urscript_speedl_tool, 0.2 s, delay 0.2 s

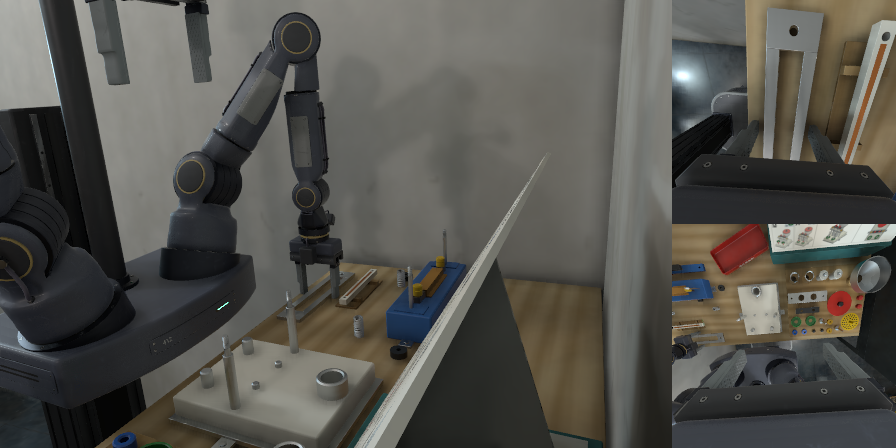R -181 -33 549, 0 100 0, -44 0 -90, 110. L -70 432 1044, 0 100 0, 89 0 -45, 70. Base. Camera 445, -2 26 97, 100 7 0

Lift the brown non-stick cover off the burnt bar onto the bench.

speedl(in_tool([0.000, 0.000, 0.000, 0.00, 0.00, 0.00]), a=5) # right
rq_move(0) # right
speedl(in_tool([0.000, 0.047, -0.084, 0.00, 0.04, 0.00]), a=5) # left
rq_move(166) # left
set_base([0.000, 0.000, 0.00])
